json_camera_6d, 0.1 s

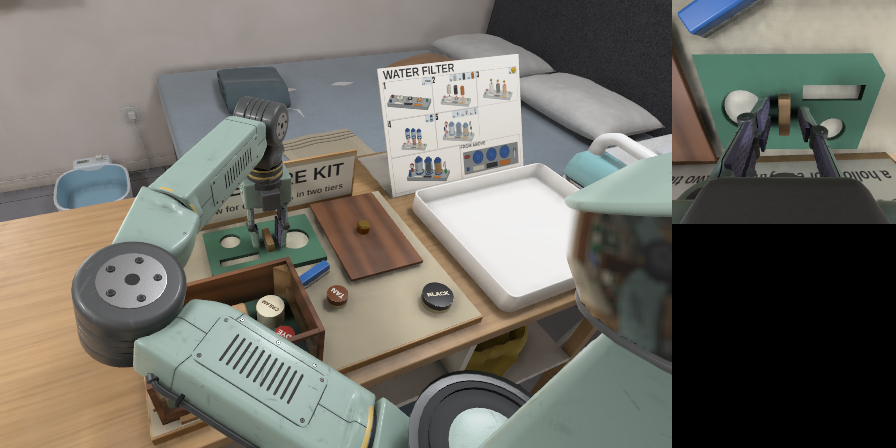R -133 23 826, -6 76 65, -93 19 -31, 36. Base. Camera 1458, 6 -76 -65
{"arm": {"position": [-0.133, 0.023, 0.826], "rotation": [0.358, 0.626, -0.692, -0.932, 0.190, -0.310], "gripper": 0.036}, "base": [0.000, 0.000, 0.000]}

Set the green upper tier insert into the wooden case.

{"arm": {"position": [-0.133, 0.023, 0.826], "rotation": [0.358, 0.632, -0.687, -0.931, 0.189, -0.311], "gripper": 0.007}, "base": [0.000, 0.000, 0.000]}
